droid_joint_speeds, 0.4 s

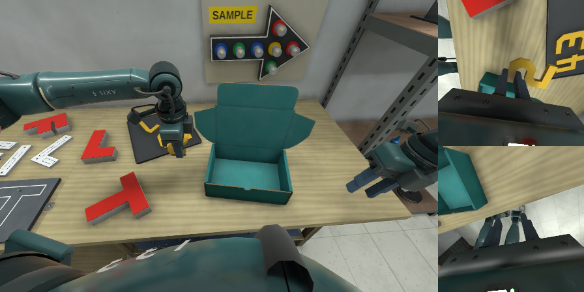R joints 53 59 -47 114 89 -97 41, 402 -239 142, -4 26 -97, 13 -96 -26, 40. L joints 87 53 -91 113 -93 89 -14, 419 220 126, 0 2 -100, 96 29 0, 15. Torso joints 380. Base. Head 15 46. Camera 107 21 509, 67 18 -72, 26 -97 0

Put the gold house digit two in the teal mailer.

[0.00, 0.00, 0.00, 0.00, 0.00, 0.00, 0.00, 0.64, 0.00, -0.66, 0.02, -0.17, 0.01, 0.03, 0.29, 0.90, -0.001, 0.000, 0.000, 0.000, 0.00, 0.00]
